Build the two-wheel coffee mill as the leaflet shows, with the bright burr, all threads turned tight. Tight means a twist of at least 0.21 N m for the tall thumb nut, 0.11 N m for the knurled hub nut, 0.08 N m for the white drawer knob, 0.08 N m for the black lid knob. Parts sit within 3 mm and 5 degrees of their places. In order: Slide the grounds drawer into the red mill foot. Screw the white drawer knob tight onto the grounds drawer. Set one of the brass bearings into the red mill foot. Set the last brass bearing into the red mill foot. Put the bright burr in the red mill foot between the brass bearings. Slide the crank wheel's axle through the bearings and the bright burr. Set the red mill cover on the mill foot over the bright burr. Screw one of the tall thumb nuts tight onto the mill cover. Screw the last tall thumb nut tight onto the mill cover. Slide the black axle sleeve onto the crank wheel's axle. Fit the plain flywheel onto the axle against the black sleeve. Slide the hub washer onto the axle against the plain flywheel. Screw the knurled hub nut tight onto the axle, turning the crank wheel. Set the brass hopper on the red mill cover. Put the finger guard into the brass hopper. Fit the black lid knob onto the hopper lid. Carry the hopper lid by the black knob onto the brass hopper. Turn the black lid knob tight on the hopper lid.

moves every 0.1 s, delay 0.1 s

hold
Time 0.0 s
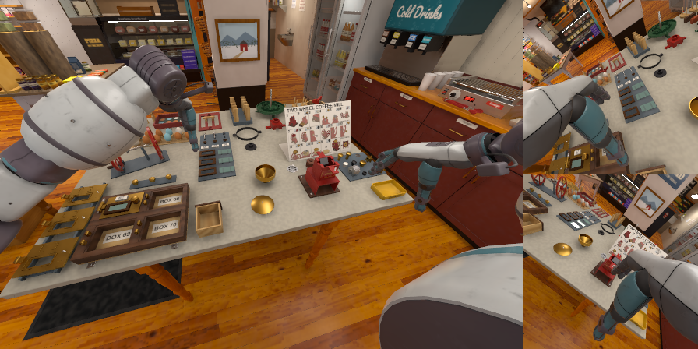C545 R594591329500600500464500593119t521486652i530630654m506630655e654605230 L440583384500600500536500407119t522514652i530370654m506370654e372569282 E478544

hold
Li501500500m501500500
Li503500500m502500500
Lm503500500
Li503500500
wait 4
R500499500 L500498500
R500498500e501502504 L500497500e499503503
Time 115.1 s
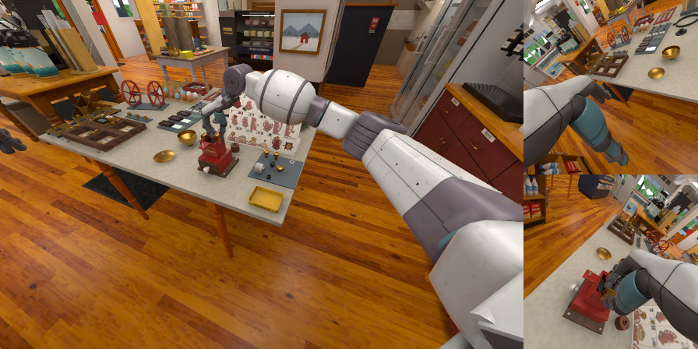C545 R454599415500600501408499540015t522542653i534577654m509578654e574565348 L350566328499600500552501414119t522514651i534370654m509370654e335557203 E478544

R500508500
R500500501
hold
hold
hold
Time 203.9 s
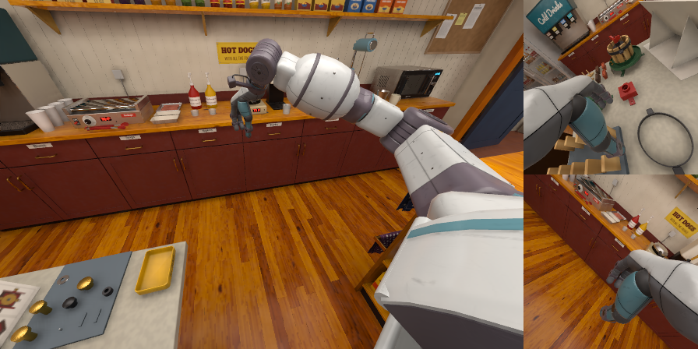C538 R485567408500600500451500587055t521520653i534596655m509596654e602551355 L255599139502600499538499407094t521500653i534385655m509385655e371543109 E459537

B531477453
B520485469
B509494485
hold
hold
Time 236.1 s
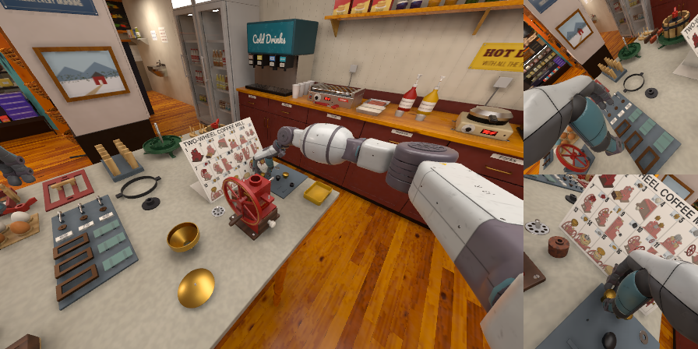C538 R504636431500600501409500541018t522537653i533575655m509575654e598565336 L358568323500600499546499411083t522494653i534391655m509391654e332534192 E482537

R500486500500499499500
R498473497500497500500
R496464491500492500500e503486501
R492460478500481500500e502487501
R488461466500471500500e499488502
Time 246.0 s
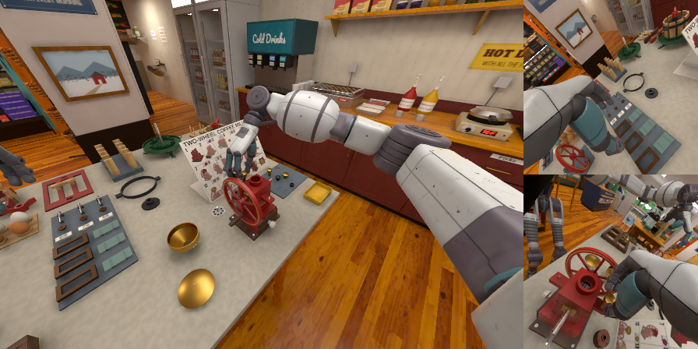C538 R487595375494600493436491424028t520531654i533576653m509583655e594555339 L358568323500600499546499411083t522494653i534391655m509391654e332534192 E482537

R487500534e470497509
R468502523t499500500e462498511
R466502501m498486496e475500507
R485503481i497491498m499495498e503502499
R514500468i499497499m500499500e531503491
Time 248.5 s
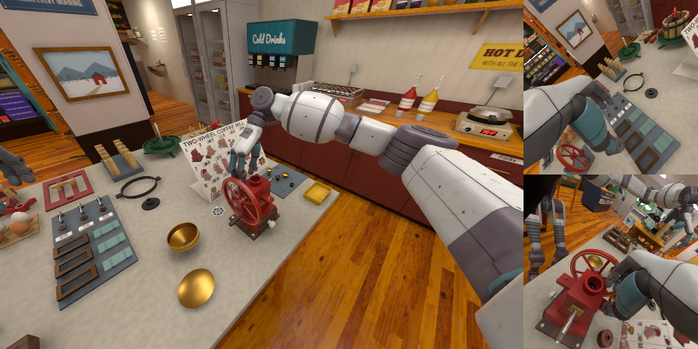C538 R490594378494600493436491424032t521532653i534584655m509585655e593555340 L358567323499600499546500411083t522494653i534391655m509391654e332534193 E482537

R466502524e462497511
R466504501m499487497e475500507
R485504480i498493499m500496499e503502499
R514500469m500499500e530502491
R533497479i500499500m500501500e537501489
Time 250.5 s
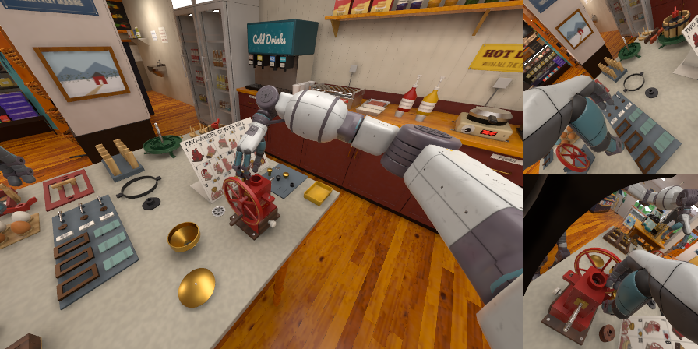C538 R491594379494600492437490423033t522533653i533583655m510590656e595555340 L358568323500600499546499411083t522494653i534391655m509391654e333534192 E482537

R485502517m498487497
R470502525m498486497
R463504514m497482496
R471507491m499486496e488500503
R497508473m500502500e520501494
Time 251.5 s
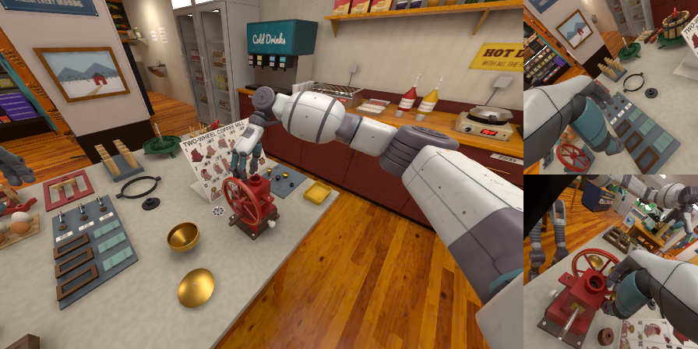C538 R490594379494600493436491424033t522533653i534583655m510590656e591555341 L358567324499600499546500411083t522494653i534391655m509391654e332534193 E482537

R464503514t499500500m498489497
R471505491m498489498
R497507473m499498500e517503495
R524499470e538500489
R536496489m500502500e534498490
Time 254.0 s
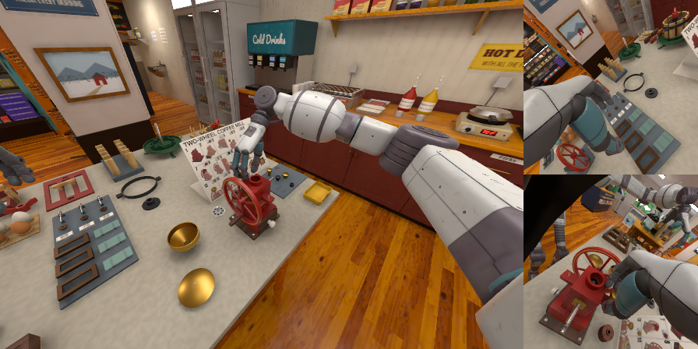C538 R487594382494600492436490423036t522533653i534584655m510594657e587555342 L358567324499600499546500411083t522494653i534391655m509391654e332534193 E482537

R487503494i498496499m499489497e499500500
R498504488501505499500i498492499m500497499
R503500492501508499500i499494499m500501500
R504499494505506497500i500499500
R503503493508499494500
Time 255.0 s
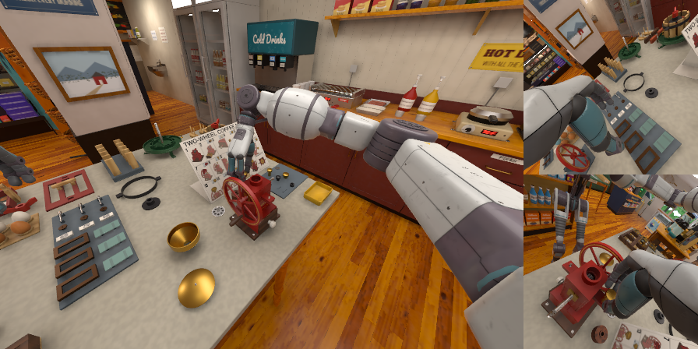C538 R485596379500600501457501410027t521534653i533581654m509582654e583553343 L358568323500600499546499411083t522494653i534391655m509391654e333534192 E482537

R502499499t500500499i500496500m500496500
R501500499500501500500i500496500m500496500
Rt501499500i500496500m500501500
Ri500495500
Rt501506499i500498499m500497499
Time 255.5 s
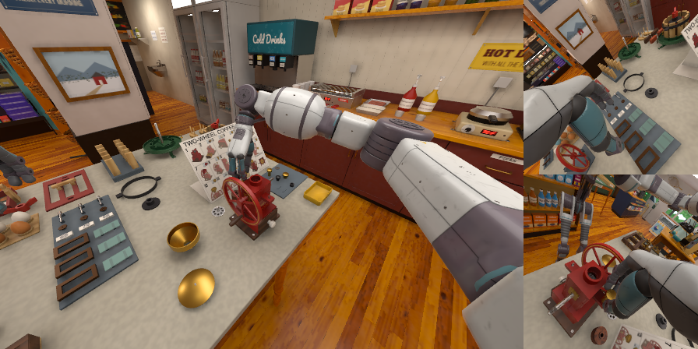C538 R485596379501600501459501409022t521534653i534575655m509578655e581553343 L358568323500600499546499411083t522494653i534391655m509391654e332534192 E482537

Rt502517495i499494497m500491497
Ri499494497
Rt502518495i498492497m499491497
R500499500500503500500t502522493i498490497m499489496
R500499500500510500500
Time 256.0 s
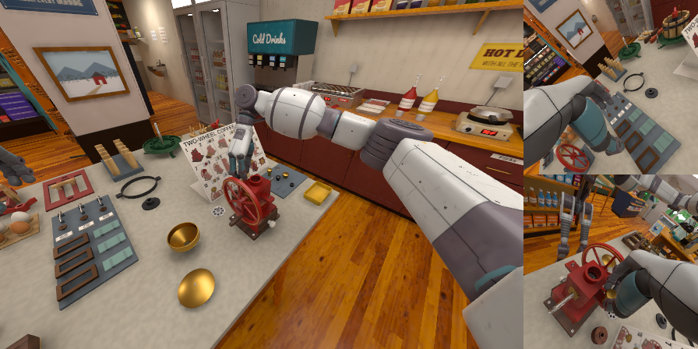C538 R485596379501600501459501409018t521537653i534574654m509577654e582553343 L358568323500600499546499411083t522494653i534391655m509391654e332534192 E482537

R500499500500516500500t503525492i498488496m499487495
R499499500500519500500t504528490i498487495m499486494
R499499500500520500500t506531489i498486495m499483493
R499499500501520500500i498487495e521498494
R499499501501517501500t509531488i497488495
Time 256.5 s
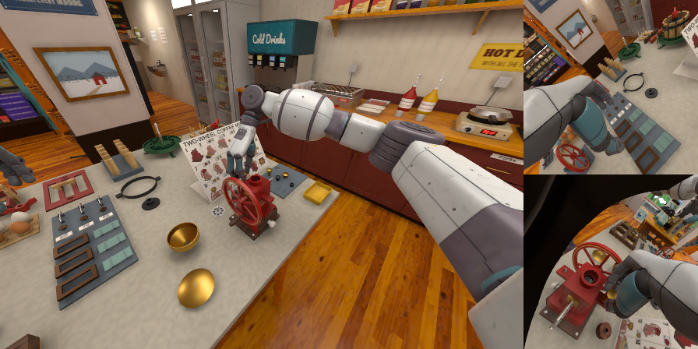C538 R485596378502600500435501424016t517538652i534571653m509578655e590554341 L358568323500600499546499411083t522494653i534391655m509391654e332534192 E482537

R499499501500512501500i497490496m498482492
R499499501500508501500
R498499501500507500500t512531489
R498499501501507500500
R498499501500507500500
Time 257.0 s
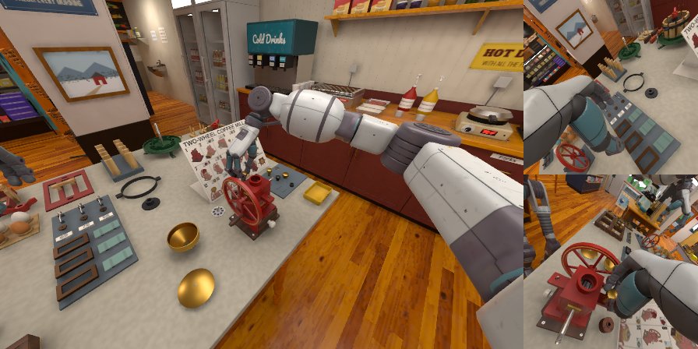C538 R485596378501600500423501436015t515539652i534571653m508578655e594554339 L358568323500600499546499411083t522494653i534391655m509391654e332534192 E482537

R498499501500507500500
R498499501500507500500t514530489i497489496
R498499501501507500500
R498499501501507500500e507495498
R498499501501507500500
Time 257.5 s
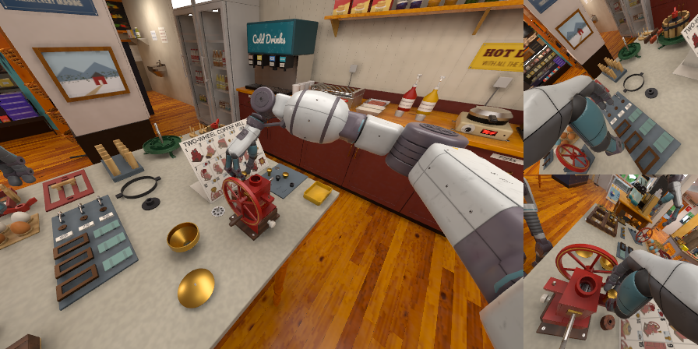C538 R485596378501600500417501444015t516539652i534571653m508578655e597553338 L358568323500600499546500411083t522494653i534391655m509391654e332534192 E482537

R498499502500507500500
R498499502500508500500t514531489m499481491
R498499502500508500500
R498499502501507501500
R498499502501507500500t515530489
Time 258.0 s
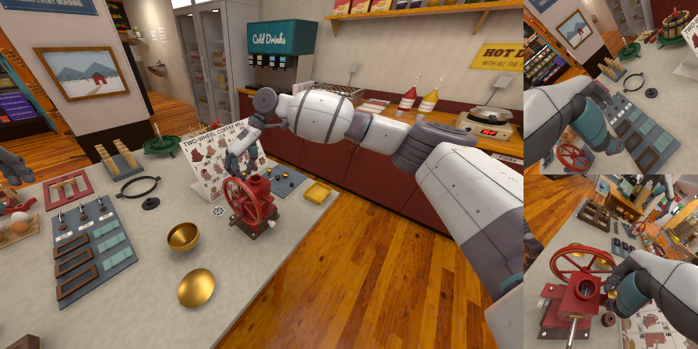C538 R485596378502600500412501453015t516539652i534570653m508578655e600553337 L358568323500600499546500411083t522494653i534391655m509391654e332534192 E482537

R499500500500498500500
hold
hold
hold
hold
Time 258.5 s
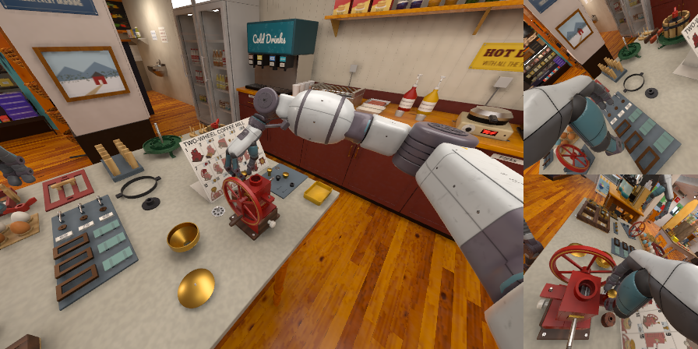C538 R485596378501600500412501452015t519539652i533571653m507578654e600553337 L358568323500600499546499411083t522494653i534391655m509391654e332534192 E482537

R500500500500500500500
hold
hold
hold
R500500500500500500500
hold
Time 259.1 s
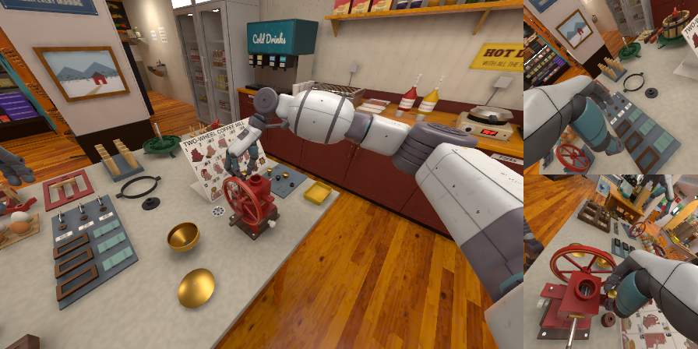C538 R485596378501600500413501452015t519539652i533571653m507578654e600553337 L358568323500600499546499411083t522494653i534391655m509391654e332534192 E482537

hold
hold
R500500500500502500500t510523493i498492497m500485494
R499500500500503500500t504508498i499497499m500495498
Rt500499500i500501500m500501500
R500500501500499500500
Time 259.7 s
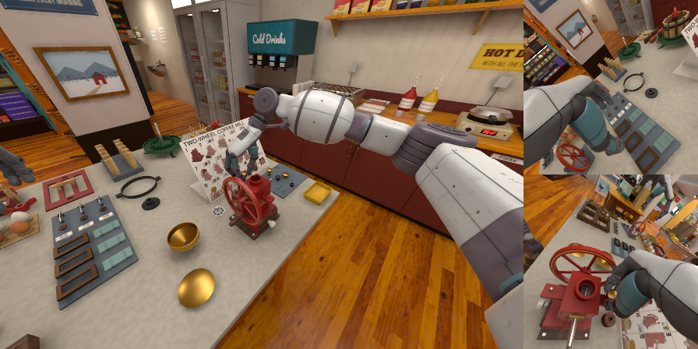C538 R485596378501600500412501453017t519538653i533571654m507579655e600553337 L358568323500600499546499411083t522494653i534391655m509391654e332534192 E482537

R500501501500483500500i500501500
R499501501500466500500t500499500i500501500m500500499e466502512
R498501501499455500500t500497500i500502500m500502500
R498500501499456499500t502504499i499500500m502498499e452497514
R498500501499470499500t503519496i499493498m501491497
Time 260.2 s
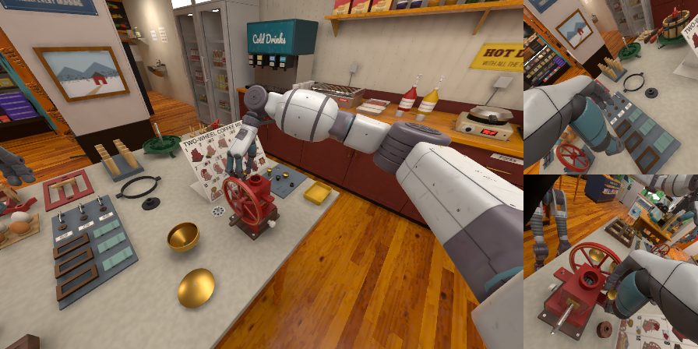C538 R485596378500600500448500415022t520535653i534575654m507581655e585554342 L358568323499600499546499411083t522494653i534391655m509391654e332534192 E482537

R498499502500487499500t504530490i498486495m501485494
Rt503533488i497484494m500486494
Ri497484494
Rt502530489m499486494
hold
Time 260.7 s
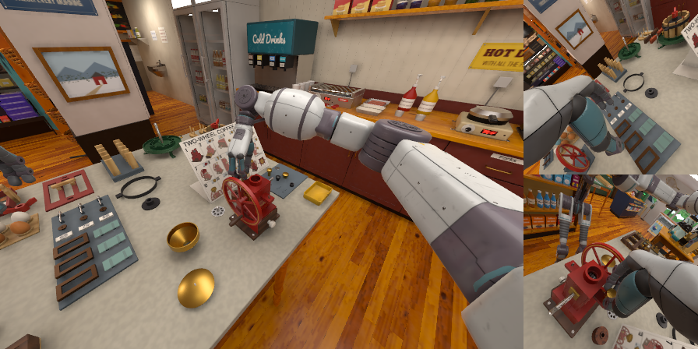C538 R485596379501600499458500409016t522539652i534574654m509577654e580554343 L358568323499600499546499411083t522494653i534391655m509391654e332534192 E482537

R499499500t501530488
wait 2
R499499500500507500500
R499499500500514500500
R499498500500519500500
R499498500500520500500e520498495
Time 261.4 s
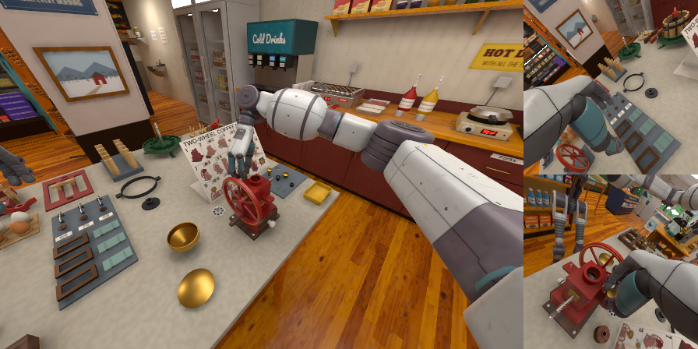C538 R485596379502600499448500415016t520539652i534573654m509578654e585554342 L358568323500600499546499411083t522494653i534391655m509391654e332534192 E482537

R498499500500520500500
R498498501501519500500
R497498501501515501500
R497498501500510501500t509530489i497487495m499483493
R497498502500508501500
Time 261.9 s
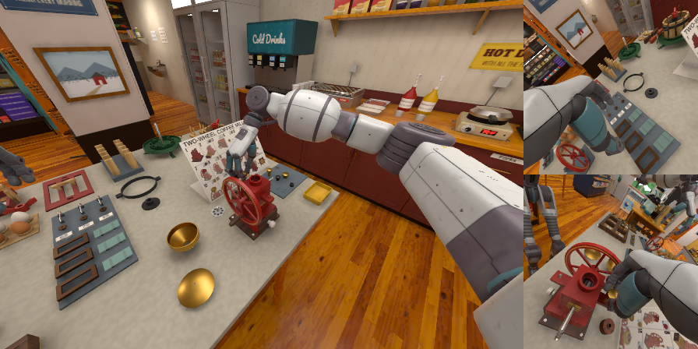C538 R485596379502600499426501433015t514539652i534571653m509579654e592554340 L358568323500600499546500411083t522494653i534391655m509391654e332534192 E482537

R497498502500508500500
R497498502501508500500t512530489i496488495
R497498502501508500500
R497498502501508501500e507496498
R499500501500499500500t514531489
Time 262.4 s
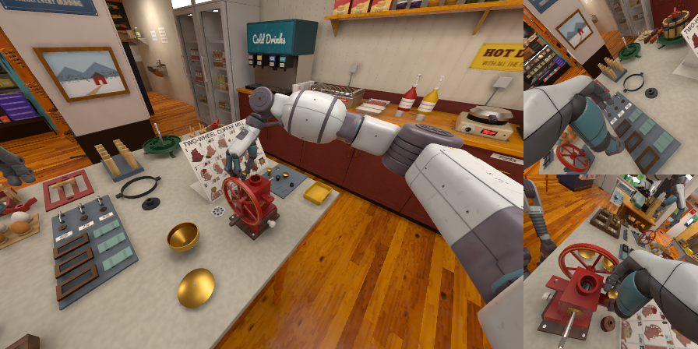C538 R485596378502600499420501440015t514539652i534570653m509580654e595554339 L358568323500600499546500411083t522494653i534391655m509391654e332534192 E482537

hold
hold
Rt516531489
hold
R500500500500500500500
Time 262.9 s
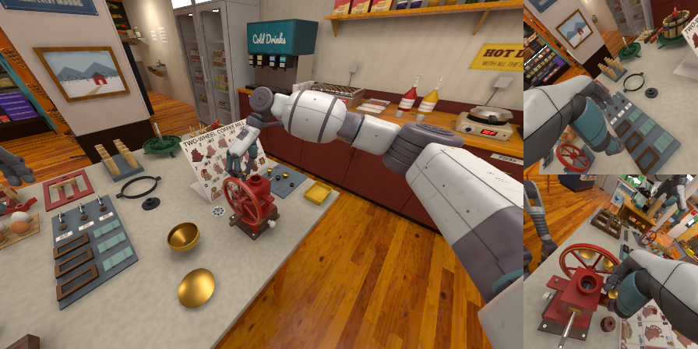C538 R485596378502600499421500438015t514539652i534571653m509580654e595554339 L358568323500600499546499411083t522494653i534391655m509391654e332534192 E482537

hold
Rt517531488m499482492
hold
Rt516530490m499483493
R499500500500502500500t508515496i499494498m499491497
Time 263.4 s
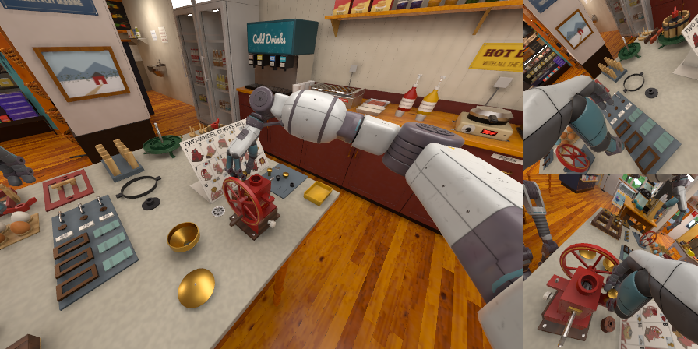C538 R486596378502600498422500438015t515539652i534571653m509580654e595554339 L358568323500600499546499411083t522494653i534391655m509391654e332534192 E482537

R499500501500503500500t496500500i500501500m499500500
Rt494499499m500501500
Rt495499499i500502500
Rt497499499m501500500
R499501501t498499500i500502500m500501500
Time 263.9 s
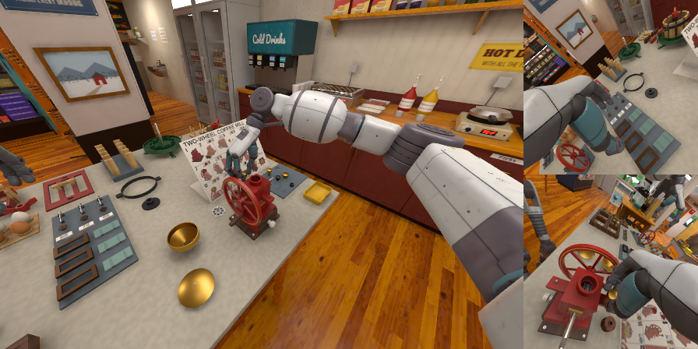C538 R485596378502600498420500440020t516537652i534572654m509582654e595554339 L358568323500600499546500411083t522494653i534391655m509391654e332534192 E482537

Rt499495500i500506500m500505500
Rt503493501i500512501m500508500
Rt505495501i500513501m500505500
Rt505498501i500507501m500501500
R500498500t504501500i500501500m500498500
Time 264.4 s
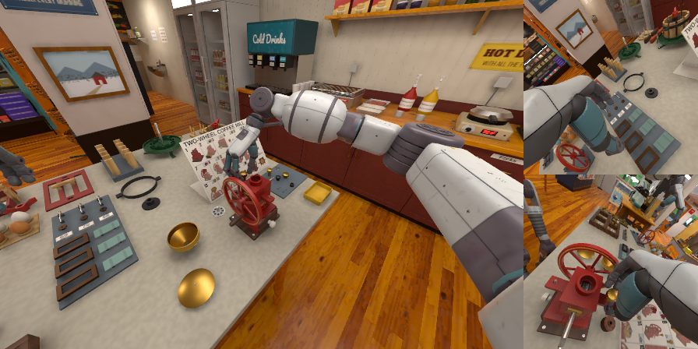C538 R485597378502600498420500440036t518530653i534585655m509588654e595554339 L358568323500600499546499411083t522494653i534391655m509391654e332534192 E482537

R500493500t502501500m500497500
R500485501t501498500i500502500m499500500
R502477505500501500500t501496500i500504500m500503500
R506474514501504500500
R514482532501509500500e502488500
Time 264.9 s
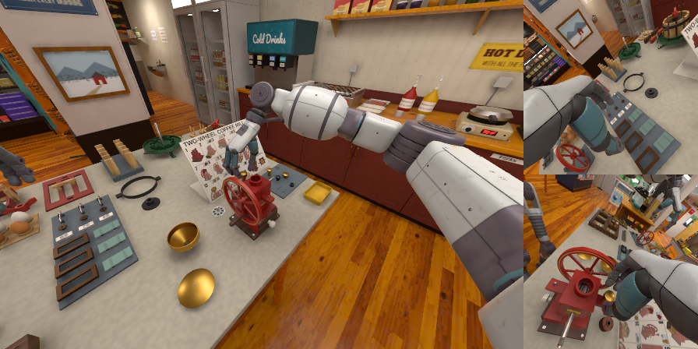C538 R486590380501600498420500440039t521528653i534588655m509588654e595551339 L358568323500600499546499411083t522494653i534391655m509391654e332534192 E482537

R522495549500514500500e502492500
R526509558500517500500e503498499
R525520557501517500500e502505499
R524530554502517500500e501510499
R523537551502518500500e499513500
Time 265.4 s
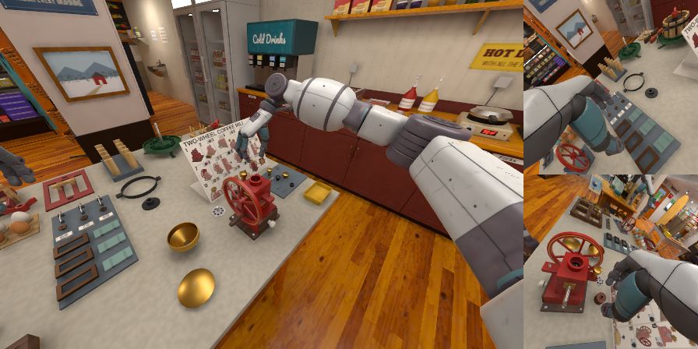C538 R497591403501600498408500462042t521527653i534589655m509589654e595551339 L358568323499600499546499411083t522494653i534391655m509391654e332534192 E482537

R522540550502518500500e496513501
R522541550502517500500
R522541551502517500500
R521541549502517500500
R519536544502516500500
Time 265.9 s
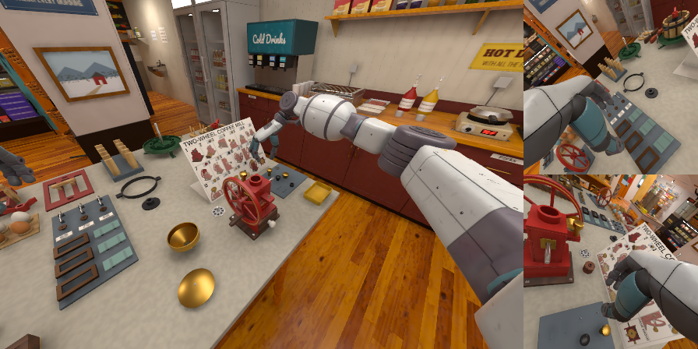C538 R508611428500600499400500491042t521527653i534589655m509589654e590558340 L358568323499600499546500411083t522494653i534391655m509391654e332534192 E482537

R516530537502513499500
R512521526502509499500
R506513515502506500500
R503506507
Re501498500
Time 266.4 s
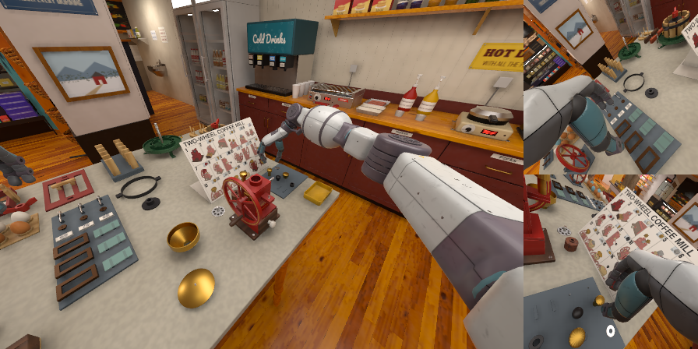C538 R515622442500600500400500508042t521527653i534589655m509589654e584562341 L358568323500600499546499411083t522494653i534391655m509391654e332534192 E482537

hold
hold
hold
hold
R497509497
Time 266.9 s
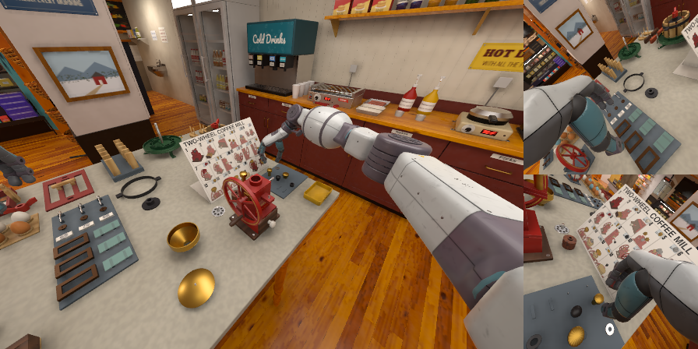C538 R515622442500600501400500509042t521527653i534589655m509589654e585561342 L358568323500600499546499411083t522494653i534391655m509391654e332534192 E482537

R494517495499499499500
R495525495
R497524499
R500525500
R500521500t500502500i500498500m500498500
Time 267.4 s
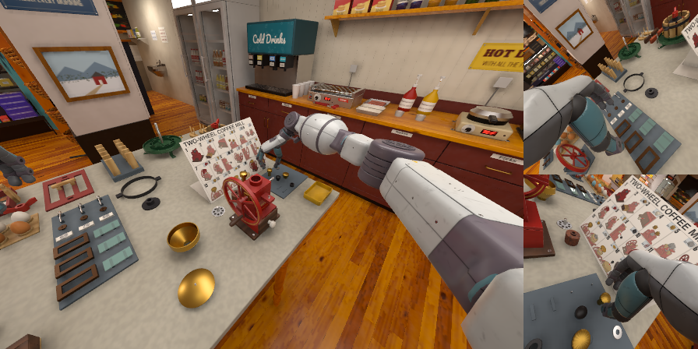C538 R513631441501600500400501508042t521527653i534589655m509589654e583565341 L358568323500600499546499411083t522494653i534391655m509391654e332534192 E482537

R501515500t500505500i500495500m500495500
R500509500
Rt500504500i500495500m500495500
Rt500503500i500495500m500495500
Rt500503500i500495500m500495500
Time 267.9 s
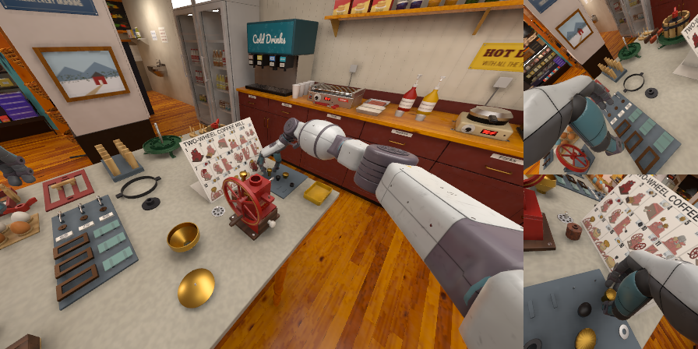C538 R513637441501600500400501508030t522532653i534582655m509583654e581569341 L358568323500600499546499411083t522494653i534391655m509391654e332534192 E482537

R500500500500499500500t500503500i500495500m500495500
Rt500503500i500495500m500495500e500496500
R500500500500500500500t500504500i500495500m500495500
Rt500499500i500495500m500495500
Ri500494500m500500499
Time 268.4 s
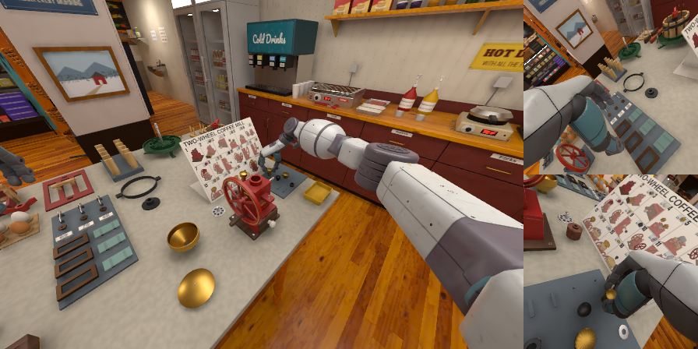C538 R513637441501600500400501507021t522535653i534576655m509577655e581568341 L358568323500600499546499411083t522494653i534391655m509391654e332534192 E482537

Rt500507499i499497499m499497499
Rt501515497i499496498m499495498
hold
Ri499495498m500494498
Rt501513497i499493498m500493497
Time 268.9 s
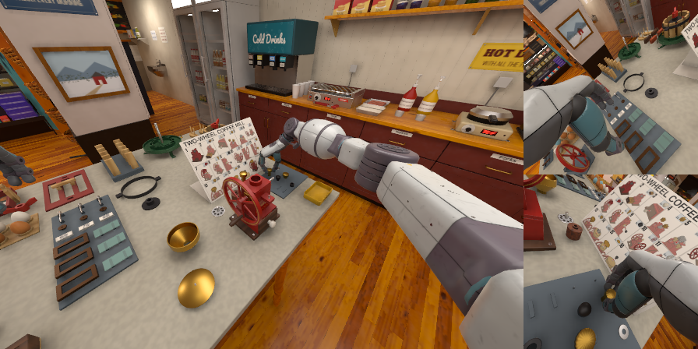C538 R513637441501600500400501507018t522536653i534575655m509576655e581568341 L358568323500600499546499411083t522494653i534391655m509391654e332534192 E482537

R500496500
R500489500
R500477497500499500500
R499465491500496500500
R499456478500490500500t501514496
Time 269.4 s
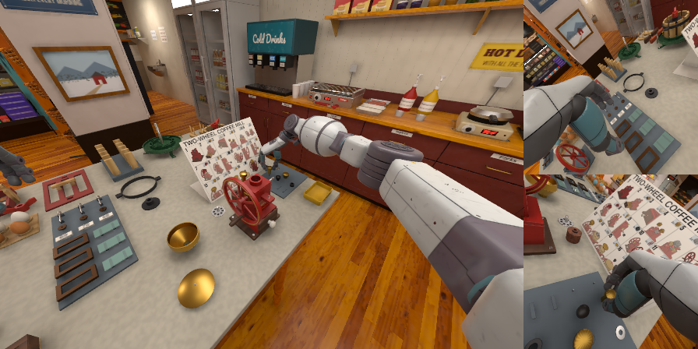C538 R513629439501600500400501505018t522536653i534574655m509576654e584565341 L358568323500600499546499411083t522494653i534391655m509391654e332534192 E482537

R498453462500483500500t501516496i498493498m499492497e529481495
R498453450500478500500t501517495i498492497m499491496e532480493
R497453445499476500500t501518495i498491497e528481493
R497453444498475500500e522484493
R497454444498475500500e518484495
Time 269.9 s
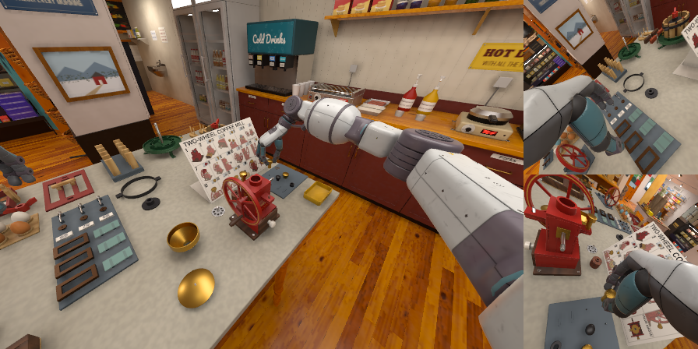C538 R511606417501600502404502471018t522537653i534574655m508575654e598556338 L358568323500600499546499411083t522494653i534391655m509391654e332534192 E482537

R496452445498475500500e513484496
R497453445498475500500e510484497
R496455444498475500500e507484498
R497460443498476500500e507486498
R497470441498476499500e506491498
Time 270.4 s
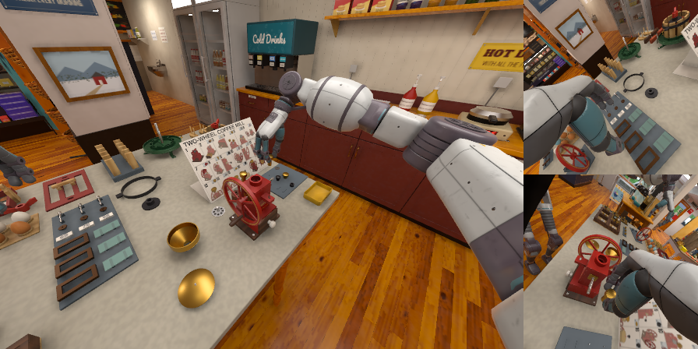C538 R510586392501600502422502437018t522537653i534574655m508575654e604550335 L358568323500600499546499411083t522494653i534391655m509391654e332534192 E482537

R497484438498475499500e507497497
R497501436498475499500e506504497
R497514436498477500500e507509496
R497523448498482500500e506512496
R498528469498489500500e502514498
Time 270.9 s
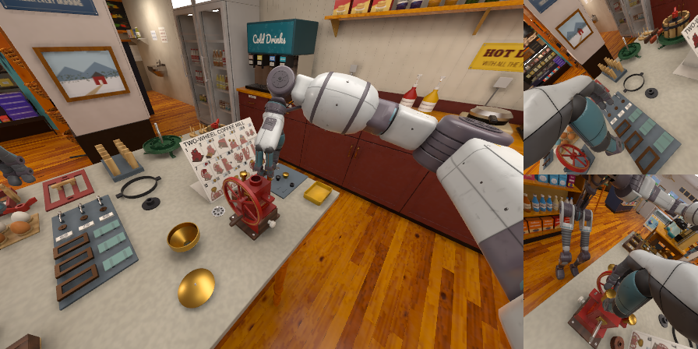C538 R507585359501600502455503411018t522537653i534574655m508575654e610550333 L358568323500600499546499411083t522494653i534391655m509391654e332534192 E482537

R499524488e501511499
R500514498
hold
R500499500
hold
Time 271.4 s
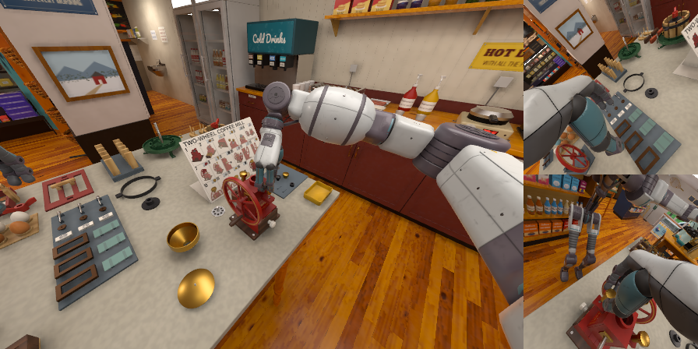C538 R507591356501600501459501409018t522537653i534574655m508575654e610552332 L358568323500600499546499411083t522494653i534391655m509391654e332534192 E482537

hold
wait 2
R502501500
R502503500
R502504500
R500505500
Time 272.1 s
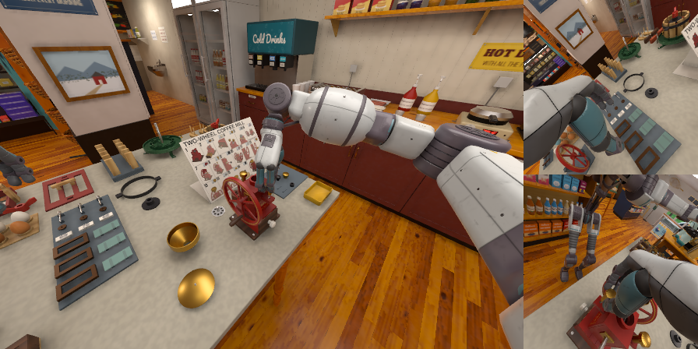C538 R508592356501600501459501409018t522537653i534574655m508575654e610553332 L358568323500600499546499411083t522494653i534391655m509391654e332534192 E482537

R500505500
R500505500
R500504500
R500505500
R500506500
